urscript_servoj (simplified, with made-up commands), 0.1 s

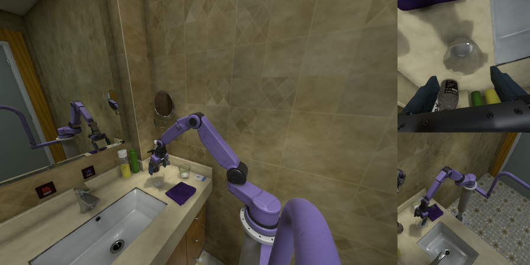R joints 24 -26 39 91 -6 31 14, 620 -53 127, 33 -5 -94, 14 99 0, 94. Camera 26 459 620, 47 -83 -32, -87 -49 0
servoj([0.4218, -0.4495, 0.6730, 1.5904, -0.1065, 0.5405, 0.2463])
rq_move(0)

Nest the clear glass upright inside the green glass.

servoj([0.4195, -0.4474, 0.6898, 1.5921, -0.1139, 0.5156, 0.2530])
